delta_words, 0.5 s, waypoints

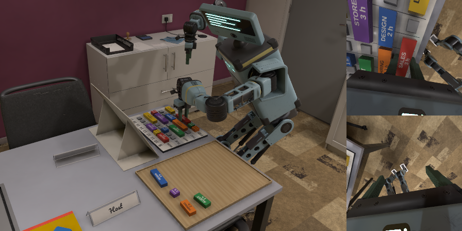R 128 715 2004, 1 100 -1, 16 1 99, 110. L 92 906 1568, 1 100 1, 82 -1 57, 30. Base. Camera 945, 2 50 87, 100 -4 0

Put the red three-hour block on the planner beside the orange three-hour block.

R right 0 L down 7 away 1 tipaway 0 open 15 B500500500
